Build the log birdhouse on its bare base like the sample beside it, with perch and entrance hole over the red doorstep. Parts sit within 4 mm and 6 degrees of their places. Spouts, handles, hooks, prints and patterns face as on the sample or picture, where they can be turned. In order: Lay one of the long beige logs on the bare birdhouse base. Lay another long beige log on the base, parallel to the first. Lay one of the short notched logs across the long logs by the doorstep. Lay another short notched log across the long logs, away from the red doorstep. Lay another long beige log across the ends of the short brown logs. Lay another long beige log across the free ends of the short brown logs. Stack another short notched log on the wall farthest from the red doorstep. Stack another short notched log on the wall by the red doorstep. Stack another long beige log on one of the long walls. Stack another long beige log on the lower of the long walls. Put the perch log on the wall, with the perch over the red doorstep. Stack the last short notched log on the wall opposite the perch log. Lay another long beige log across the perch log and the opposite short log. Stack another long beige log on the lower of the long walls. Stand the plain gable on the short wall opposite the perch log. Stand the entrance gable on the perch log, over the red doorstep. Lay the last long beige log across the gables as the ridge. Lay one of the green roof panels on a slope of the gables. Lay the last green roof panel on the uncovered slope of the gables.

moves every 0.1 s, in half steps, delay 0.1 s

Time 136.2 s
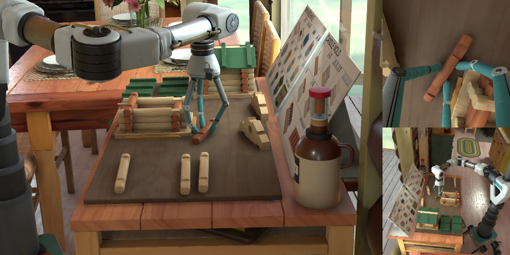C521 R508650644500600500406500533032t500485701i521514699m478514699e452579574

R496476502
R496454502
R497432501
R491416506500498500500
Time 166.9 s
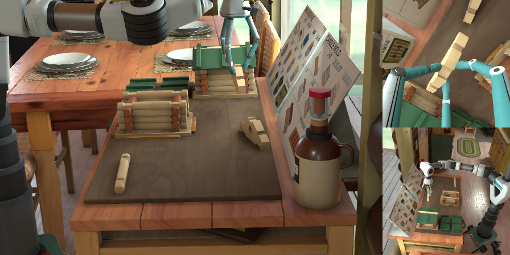C521 R527617676501600500400501494031t500484701i521513700m479512700e474567607

R375474451501508503500e457482403
R374490450500508504500e454496408
R372496451500508504500
R379502453500508504500
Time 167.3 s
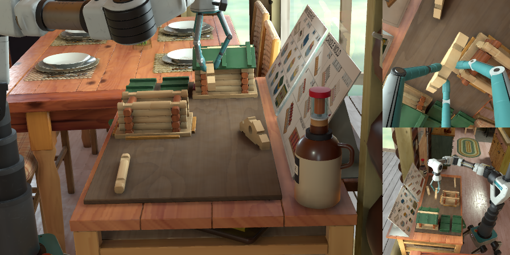C521 R507614667501600500400501499031t500484701i521513700m479512700e466565592

R390506457499508502500
R412510467
R437512477499504502500
R458510488
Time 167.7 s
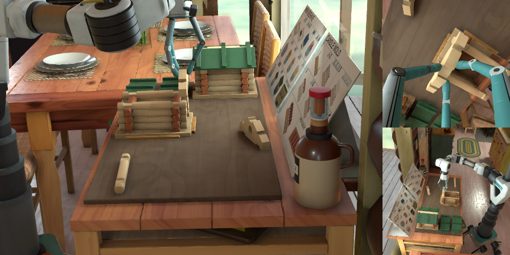C521 R492615661500600500400500502031t500484701i521513700m479512700e460566582

hold
hold
hold
hold
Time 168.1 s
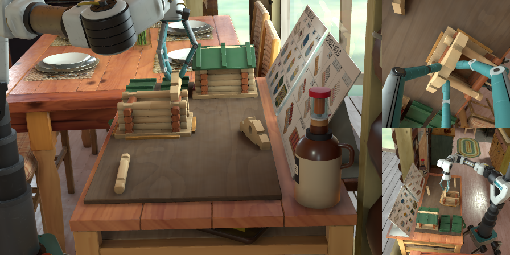C521 R489616660500600500400500503031t500484701i521513700m479512700e459566580

R497504501501500503500
R499512502
R499520502501500503500
R499522502
R497518501
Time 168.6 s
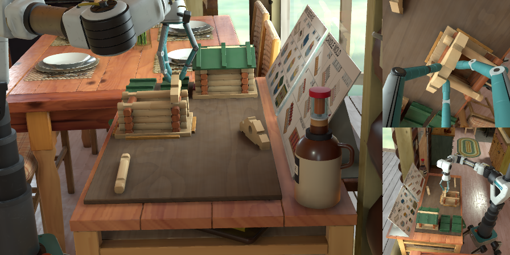C521 R489619660498600500400498503031t500484701i521513700m479512700e459568580

R497514501
hold
R496502502
hold
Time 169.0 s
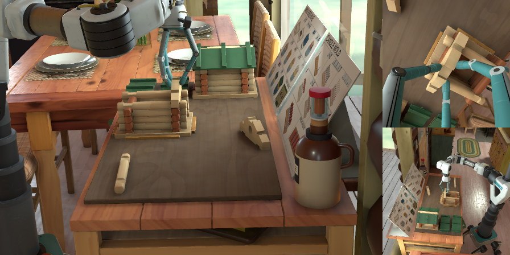C521 R489622660498600500400498503031t500484701i521513700m479512700e458568580

hold
R497498501t500504500i500500499m500500499
R497500501t500501500i500500501m501500500
R497498501t500499500i501500500m499500500
R496496502t500498499i502500500m498500500
R496486502t500498499i503500499m497500500
R497474501t500497500i504501500m497501500
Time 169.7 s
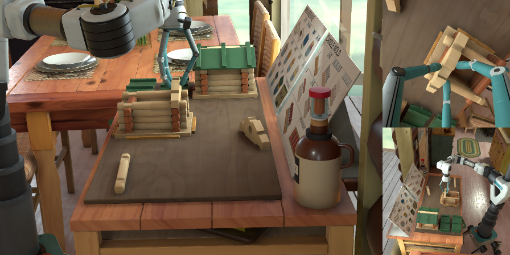C521 R489622660498600500400498503034t500482701i522514700m478514700e458568580

R500460500t500490499i507503500m493503500
R506450494500498500500t500485499i509505500m490505500
R523456486500494500500t500488499i506504500m493504500
R541466476500492500500t500495499i502501499m498501499
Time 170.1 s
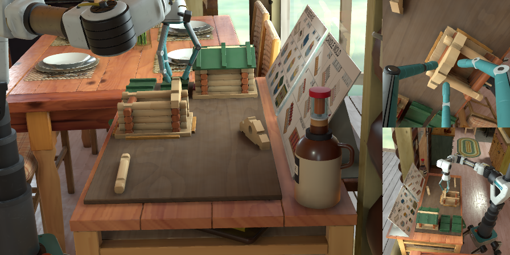C521 R490616660498600500400498502055t500469700i530518700m469517700e459566581

R564478462498488499500i498499499m502499499
R583488450498484499500i497498500m504498500
R598500441499480497500
R606512436499478497500m502499500
